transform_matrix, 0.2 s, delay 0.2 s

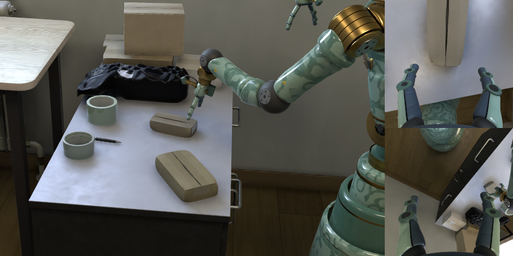R 353 53 968, 0 0 -100, 0 100 0, 83, tips 0 -50 96, 0 49 97. L 488 308 696, 19 16 -97, 62 -78 0, 83, tips 0 47 96, 0 -47 97. Camera -876 1205 1502, 74 -48 -47, -53 -85 5
right matrix: -1.000 -0.001 -0.002 0.353 -0.001 1.000 -0.003 0.053 0.002 -0.003 -1.000 0.968; gripper: 0.083; thumb: 0.000 -0.050 0.096; index: 0.000 0.049 0.097
left matrix: 0.760 0.620 0.193 0.488 0.600 -0.784 0.155 0.308 0.248 -0.002 -0.969 0.696; gripper: 0.083; thumb: 0.000 0.047 0.096; index: 0.000 -0.047 0.097

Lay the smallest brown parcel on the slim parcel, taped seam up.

right matrix: -1.000 -0.001 -0.001 0.353 -0.001 1.000 -0.002 0.053 0.001 -0.002 -1.000 0.968
left matrix: 0.700 0.639 0.320 0.516 0.584 -0.769 0.260 0.336 0.412 0.004 -0.911 0.691
